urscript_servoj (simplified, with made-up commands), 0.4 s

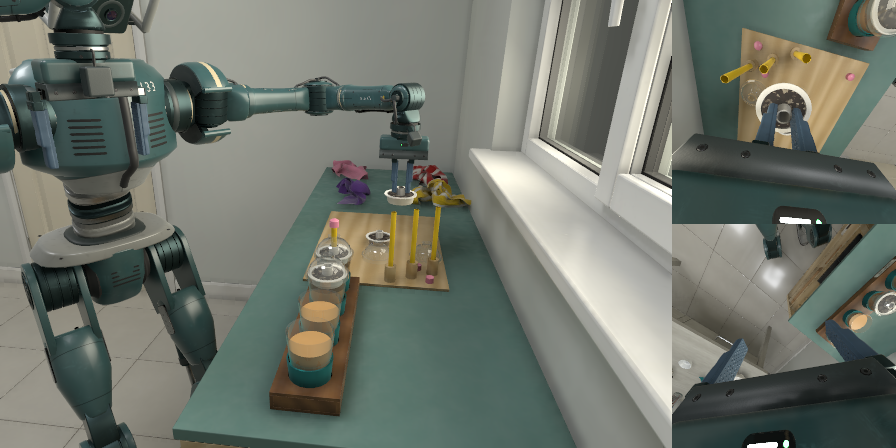R joints 123 38 -90 113 -58 98 -103, 349 -121 392, 0 0 -100, 0 100 0, 110. L joints 81 84 -76 90 -91 95 -47, 400 523 223, -1 0 -100, -80 -60 0, 20. Torso joints 413. Base. Camera 1018 -344 530, -65 67 -36, 72 70 1
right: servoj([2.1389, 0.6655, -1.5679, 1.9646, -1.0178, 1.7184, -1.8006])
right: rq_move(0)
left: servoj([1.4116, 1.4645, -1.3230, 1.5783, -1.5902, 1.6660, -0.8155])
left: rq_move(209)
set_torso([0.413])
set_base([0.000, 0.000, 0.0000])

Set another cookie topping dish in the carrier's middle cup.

right: servoj([2.1440, 0.6662, -1.5723, 1.9636, -1.0149, 1.7162, -1.8027])
left: servoj([1.5231, 1.3208, -1.3719, 1.7185, -1.5556, 1.7314, -0.5292])
left: rq_move(254)
set_torso([0.412])
set_base([0.000, 0.000, -0.0002])
